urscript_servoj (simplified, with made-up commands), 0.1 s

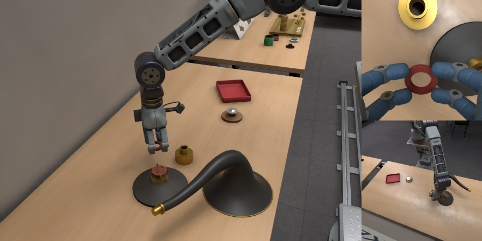R joints -31 72 53 -1 55 -94, 845 388 74, 0 -1 -100, -59 81 -1, 26, tips 18 -22 131, 18 20 131, -18 19 131, -18 -21 131. Torso joints 534. Camera 477 1095 677, 31 -78 -54, -93 -36 -2
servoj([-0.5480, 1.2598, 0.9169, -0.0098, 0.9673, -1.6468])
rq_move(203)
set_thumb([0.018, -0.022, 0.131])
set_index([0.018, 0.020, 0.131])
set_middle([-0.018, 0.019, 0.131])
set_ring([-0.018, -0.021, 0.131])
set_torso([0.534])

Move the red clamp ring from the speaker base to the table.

servoj([-0.4804, 1.3028, 0.8898, -0.0128, 0.9510, -1.7122])
rq_move(235)
set_thumb([0.018, -0.019, 0.129])
set_index([0.018, 0.015, 0.129])
set_middle([-0.018, 0.014, 0.129])
set_ring([-0.018, -0.016, 0.129])
